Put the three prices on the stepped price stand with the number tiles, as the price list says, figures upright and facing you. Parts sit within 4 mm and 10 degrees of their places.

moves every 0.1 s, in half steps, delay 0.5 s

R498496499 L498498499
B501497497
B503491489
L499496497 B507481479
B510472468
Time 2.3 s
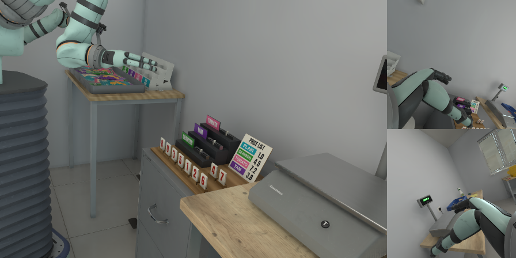C520 R469535467587523543547484413081t513490603i518589604m503590605e439463476 L387526632562519424422504437081t513510603i518411604m503411605e282555627

R511506493 B512463459
B515455450
B517448443
B518443437
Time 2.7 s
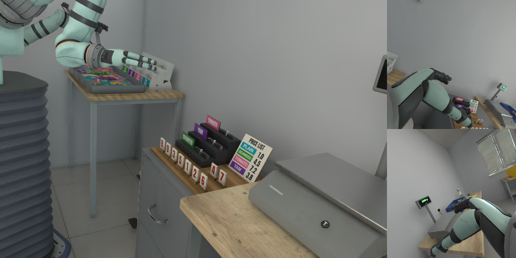C520 R470534461589522540544484412081t513490603i518589604m503590605e442463471 L393526629560518422420505440081t513510603i518411604m503411605e289555627

B518440432
B519437429
B519435428
B519435429
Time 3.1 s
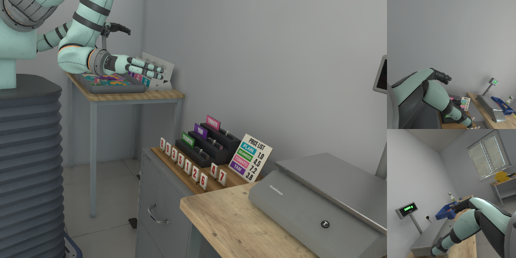C520 R479535433594523526530484406081t513490603i518589604m503590605e451463447 L428526610548519414412504452081t513510603i518411604m503411605e324555624

B519438431
B518441434
B517446439
B515452446
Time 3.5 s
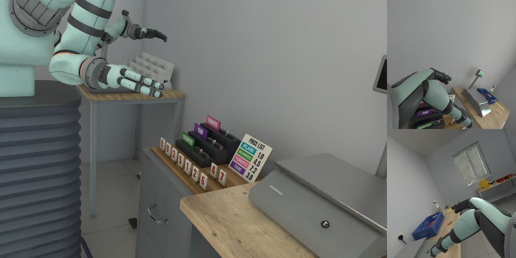C520 R483535391597523506510484402081t513490603i518589604m503590605e459463411 L471526575528519406404504472081t513510603i518411604m503411605e371555611

B513459454
B511467464
B508477474
B505486484
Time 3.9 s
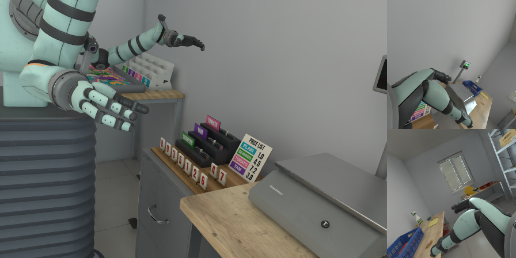C520 R478536350596523486490484402081t513490603i518589604m503590605e458463376 L503526533509519402400504492081t513510603i518411604m503411605e413555589

B502495493
hold
hold
hold
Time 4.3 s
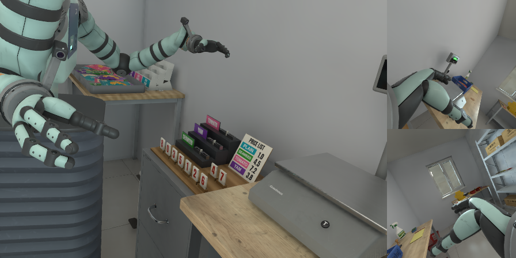C520 R471536328594523475479485404081t513490603i518589604m503590605e455463356 L518526506497519402400504504081t513510603i518411604m503411605e434555573

hold
hold
hold
hold
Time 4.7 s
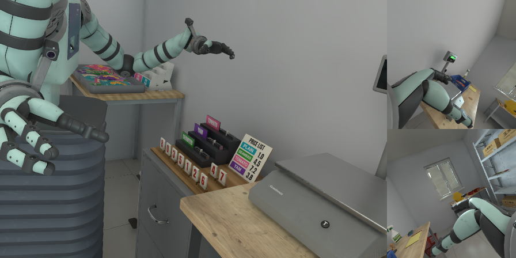C520 R470535327594523474477484404081t513490603i518589604m503590605e454463354 L518526506496519402400504505081t513510603i518411604m503411605e436555572

hold
L494514503504496500500t500497501i500503501m500503500
L492536502510492503500t500492501i500509501m500509500
L490556501516488505500t500488501i500511501m500512500
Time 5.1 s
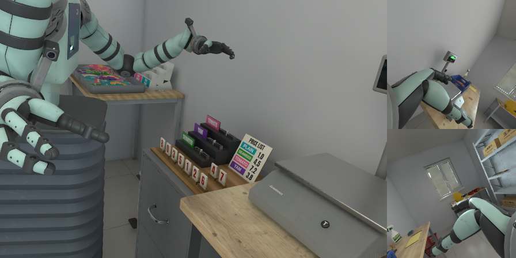C520 R470536326594523474477484404081t513490603i518589604m503590605e454463354 L519526504496519402400504505081t513510603i518411604m503411605e436555572

L491572499519486507500t500488500i500512500m500512500
L489586498519484507500t500489500i500510500m500512500
L488596500522484506500t500489500i500511500m500512500e464534486
L490600501522484506500t500487500i500511500m500512500e466538478
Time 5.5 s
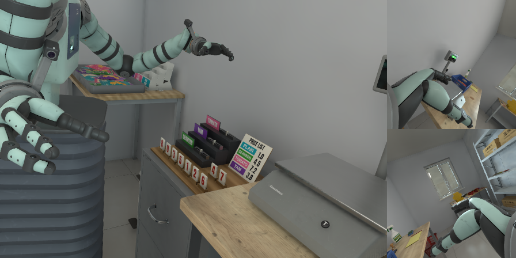C520 R470535327594523474477484404081t513490603i518589604m503590605e454463354 L518530505499522403400503502081t513508604i518414605m503414605e434556572

L491602499522484506500t500488500i500511500m500512500e466536476
L491602499521484508500t500489500i500512500m500511500e468536472
L491600499521484508500t500492500i500506500m500505500e469536466
L491600499522484506500t500497500i500505500m500504500
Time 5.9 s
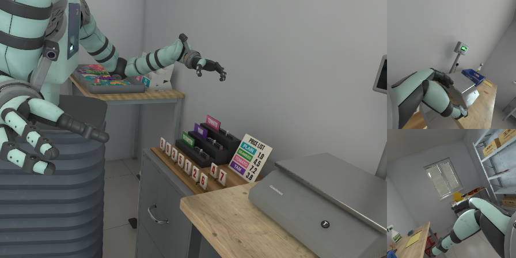C520 R470535327594523474477484404081t513490603i518589604m503590605e454463354 L517550505509537408400499490052t513494605i518429606m504429605e427562572

L492600498524484507500t500501500m500501500
L492602498522484506500t500493498i500507498m500504499
L493602500522484506500t500498500i500501500m500501500
L493602500521482508500t500493499i500504499m500502499
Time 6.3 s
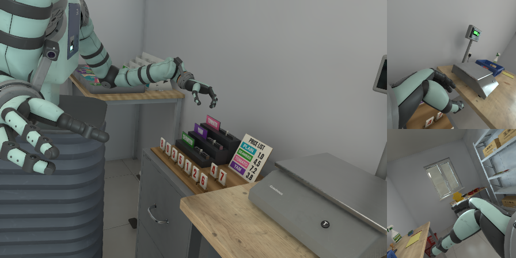C520 R470535327594523474477484404081t513490603i518589604m503590605e454463354 L515573505517552416402497478026t513481605i518442606m504442605e419570565

L494596499521482508500t500501501i500497501m500500501
L495582497522484506500
L494566499522484506500m500499500
L496546500518486506500i500499500e494510458
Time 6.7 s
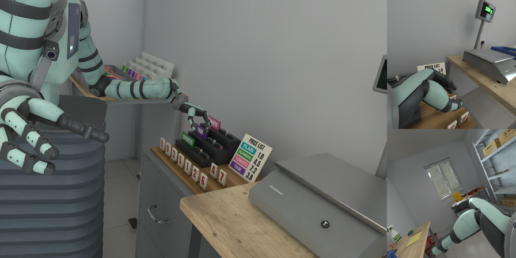C520 R470535327594523474477484404081t513490603i518589604m503590605e454463354 L514597505524566428406497466019t513476604i518447605m504444605e413577555

L498526499514490504500t500501500e501504478
L497510501
hold
hold
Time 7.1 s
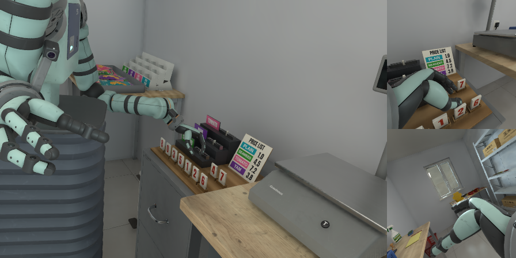C520 R470535327594523474477484404081t513490603i518589604m503590605e454463354 L514616505528577443411499454020t513477605i518444606m504444606e410582543

hold
hold
hold
hold
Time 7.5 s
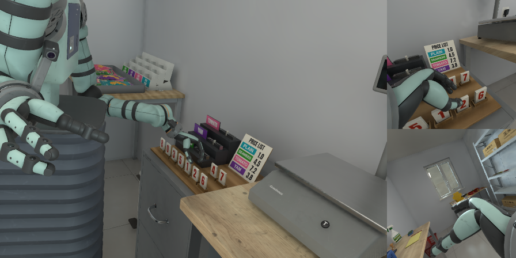C520 R470535327594523474477484404081t513490603i518589604m503590605e454463354 L513620505529581449413500450021t513478605i518444605m504443605e410583540

L496494502
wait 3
L502520492t500494500i500505500m500504500e513496505
L506540485e521496503
L506538490t500494500i500505500m500504501e519496499
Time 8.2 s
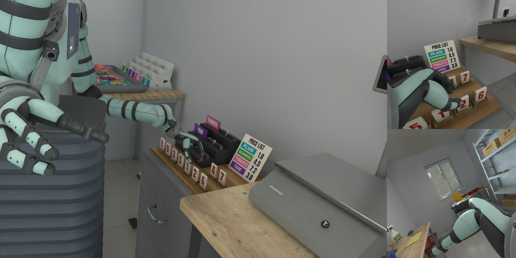C520 R470535327594523474477484404081t513490603i518589604m503590605e454463354 L513620505529581449413500450022t513478605i518444605m504443605e410583540

L503526495t500494500i500506500m500504501e512498500
L501512498i500505500m500505500e506498501
L497502501t500498500i500503500e502500501
Lt500495498i500504499m500503499
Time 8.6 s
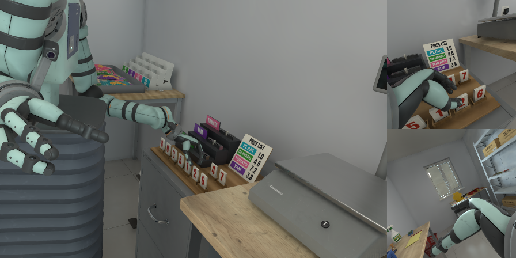C520 R470535327594523474477484404081t513490603i518589604m503590605e454463354 L514625503529581449413500450015t513474605i518447606m504446605e412582540

Lt501491497i500506498m500503499
Lt501488496i499507497m500503498
L499494502i499507497
L499476502
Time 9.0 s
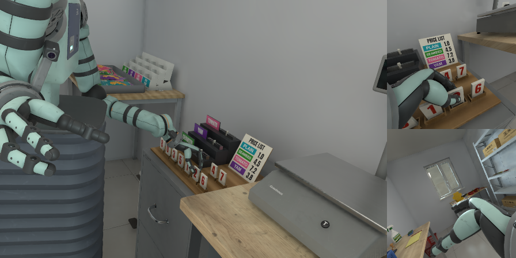C520 R470535327594523474477484404081t513490603i518589604m503590605e454463354 L515629502529581449413500450005t513469605i518452606m504451605e414582540

L501456505m500503499
L514444524
L527438545
L539440564
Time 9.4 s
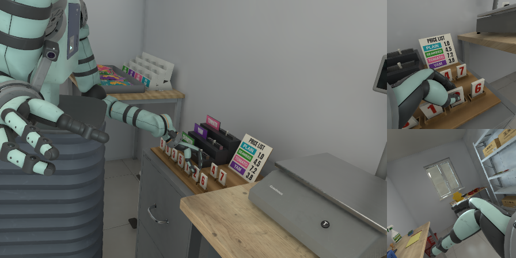C520 R470535327594523474477484404081t513490603i518589604m503590605e454463354 L515629502529581449413500450002t513467604i517453605m503452605e413582540

L548444576e543468557
L553448584e547462559
L554452587e547458555
L554456587e548454549
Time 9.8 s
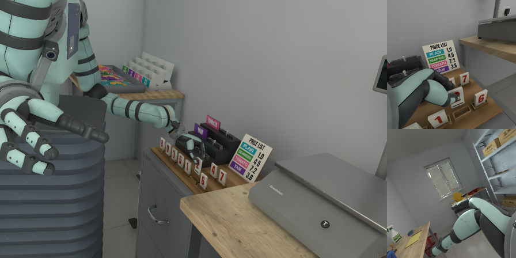C520 R470535326594523474477484404081t513490603i518589604m503590605e454463354 L518618507529581449413500450002t512467604i517453605m503452605e416580545

L554458587e547450543
L556462588e548448537
L555466589
L548474581502498501500
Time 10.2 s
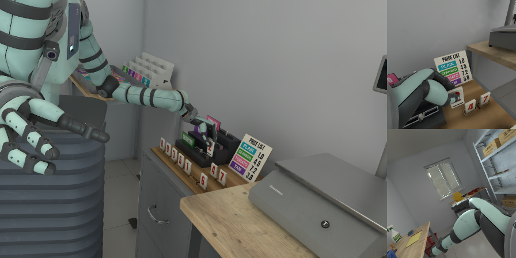C520 R470535327594523474477484404081t513490603i518589604m503590605e454463354 L530607524529581449413500451002t512467604i517453605m503452605e425572557

L542484568
L531492550
L519498534
L507500516
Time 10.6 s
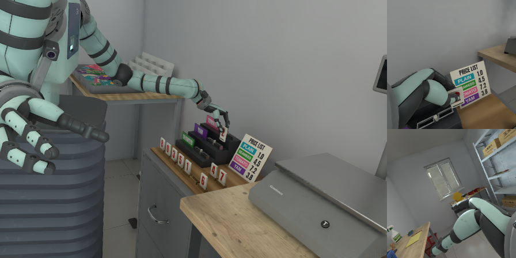C520 R470535327594523474477484404081t513490603i518589604m503590605e454463354 L542599543529581449413500451002t512467604i517453605m503452605e436561566

L500498504
hold
hold
L497506498503494495500
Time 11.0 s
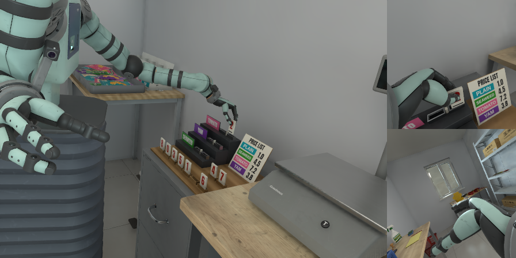C520 R470535327594523474477484404081t513490603i518589604m503590605e454463354 L550598555529581449413499450002t512467604i517453605m503452605e444554566

L496514495505490491500
L496516495504492493500
L497514498t501493498i500505498
L497516501500500500500t500498499i500502499m500501499
L497514501t500501500i500499500m500499500
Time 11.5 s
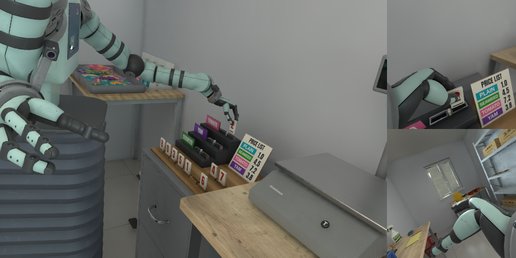C520 R470535327594523474477484404081t513490603i518589604m503590605e454463354 L550599555531581451414501449002t512467604i517453605m503452605e443555566

L498508499t500501500i500499500m500498500
Lt500502500i500498500m500498500
L497498501t500502500i500497500m500497500
Lt500506500i500494500m500494500
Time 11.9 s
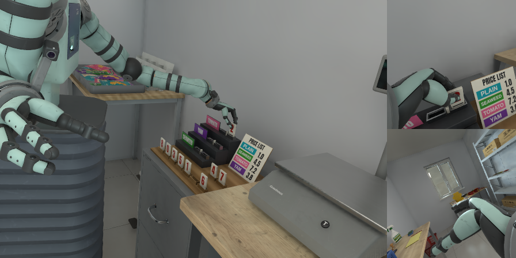C520 R470535327594523474477484404081t513490603i518589604m503590605e454463354 L550603555535581453416505446003t512468604i517453605m503452605e442557564

Lt500507500i500493500
Lm500496500
Lt500504500
L497492501
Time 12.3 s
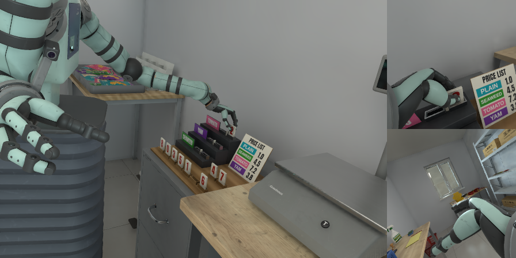C520 R470535327594523474477484404081t513490603i518589604m503590605e454463354 L550604555534581453416505446007t512470604i517451605m503450605e443557564

L497474501
L497456494
L493450473
L485460450
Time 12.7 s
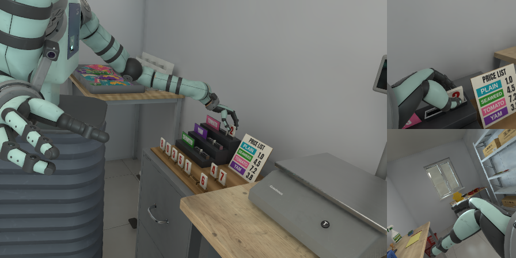C520 R470535327594523474477484404081t513490603i518589604m503590605e454463354 L550604555534581453416505446019t512476604i518444605m503445605e443557564

L479490428497502501500
L477516415
L477532413497502501500e490532464
L478542414497504501500
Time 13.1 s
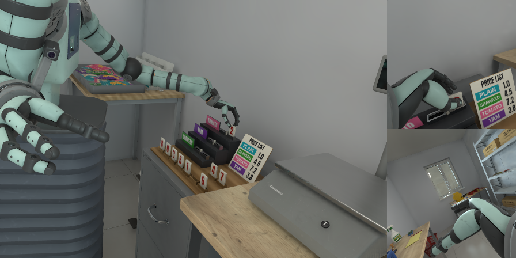C520 R470535327594523474477484404081t513490603i518589604m503590605e454463354 L550597552534582453416505446020t512477604i518444605m503444605e441557565

L479548416497504501500
L477548420
L478550423499502502500
L479550424497502501500
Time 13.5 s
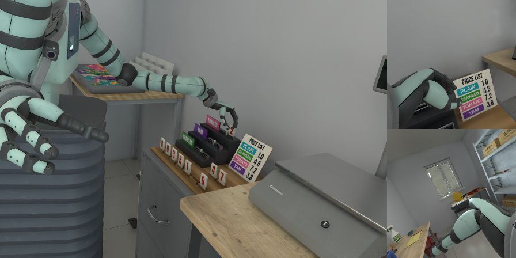C520 R470535327594523474477484404081t513490603i518589604m503590605e454463354 L545599535534581452416503447020t512477604i518444605m503444605e438564559

L481548433497504501500
L484540447
L489530463499502502500
L491520476
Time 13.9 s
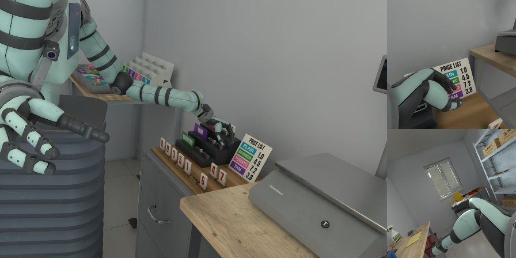C520 R470535327594523474477484404081t513490603i518589604m503590605e454463354 L541610517532581450414502448020t512477604i518444605m503444605e436571548

L495508488
hold
L499496502498500499500
hold
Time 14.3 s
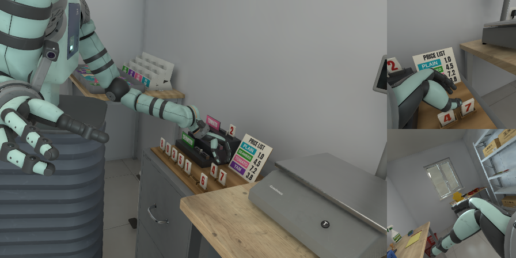C520 R470535326594523474477484404081t513490603i518589604m503590605e454463354 L538620504530580449413500450020t512477604i518444605m503444605e435574539

hold
L501514494t501497500i500503500m500502500
L504532489t501495500i500504500m500504500
L504532489i500504500
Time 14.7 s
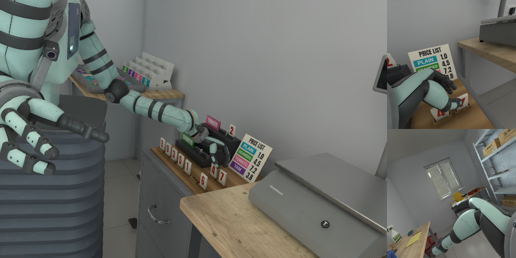C520 R470535327594523474477484404081t513490603i518589604m503590605e454463354 L537621502530580448413500450020t512477604i518444605m503444605e435574538

L502522492t500496500i500504500m500504500
L499510497t500496500i500504500m500504500
Lt500496500i500505500m500504500
Lt500499500i500502500m500500501
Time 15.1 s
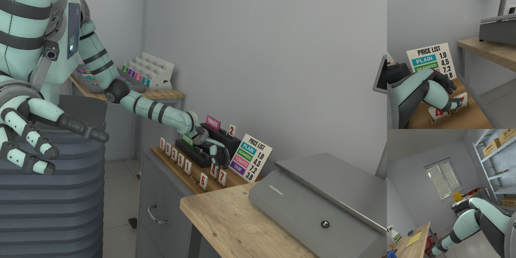C520 R470535327594523474477484404081t513490603i518589604m503590605e454463354 L538625501530580448413500450017t513475604i517446605m503446605e436574536

Lt500496499i500503499m500501500
Lt501491497i500505498m500503499
L499494502t501489496i500507497
L497478501t501491497i500506498
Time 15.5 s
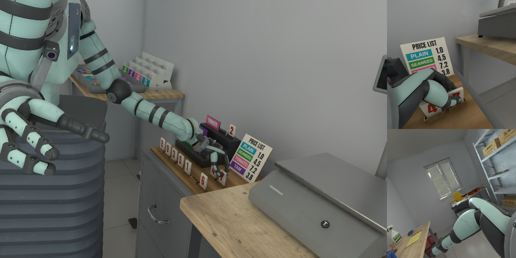C520 R470535327594523474477484404081t513490603i518589604m503590605e454463354 L539629500530580448413500450007t513470604i517451605m503451605e437573534

L497456501e496500519
L498434503e495500525
L500416507e498496531
L499402513m500503499e502492533
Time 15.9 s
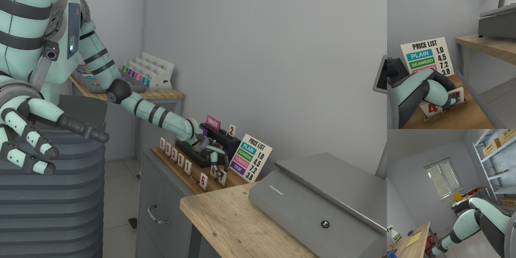C520 R470535327594523474477484404081t513490603i518589604m503590605e454463354 L539628500530580448413500450003t513467604i518453605m503452605e437573534

L500394521e504488533
L501394531
L501396538
L502402549
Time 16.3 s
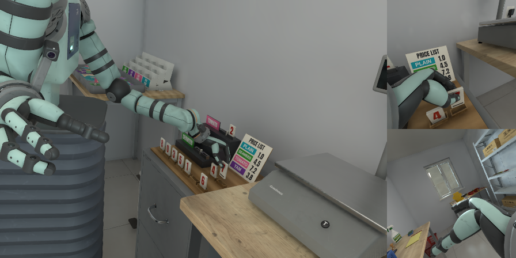C520 R470535327594523474477484404081t513490603i518589604m503590605e454463354 L539615501530580448413500450002t513467604i518453605m503452605e436573539

L503408559
L503416571
L504426581
L505440591e507464560
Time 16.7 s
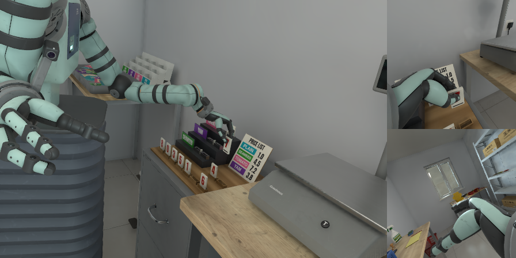C520 R470535327594523474477484404081t513490603i518589604m503590605e454463354 L539593507530580448413500450002t513467604i518453605m503452605e437570546

L505458600e500464560
L506478605e493470549
L505500607
L504526601
